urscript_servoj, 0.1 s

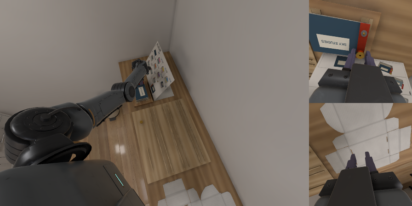R joints -54 4 8 134 15 -78 17, 139 -358 160, 3 -20 -98, -55 -82 15, 30. L joints 43 14 42 30 46 -63 69, 512 551 96, 1 0 -100, 47 88 0, 31. Torso joints 653. Base. Head 47 66. Camera 201 43 943, 28 30 -91, 73 -68 0
servoj([-0.9396, 0.0612, 0.1389, 2.3353, 0.2594, -1.3560, 0.2952]) # right
rq_move(175) # right
servoj([0.7525, 0.2388, 0.7340, 0.5187, 0.7994, -1.1058, 1.2035]) # left
rq_move(171) # left
set_torso([0.653])
set_base([0.000, 0.000, 0.0000])
set_head([0.8190, 1.1516])

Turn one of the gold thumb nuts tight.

servoj([0.8281, 0.2528, 0.8448, 0.4212, 0.8995, -0.9726, 1.5655]) # left
set_base([0.000, 0.000, -0.0002])
set_head([0.8179, 1.1517])
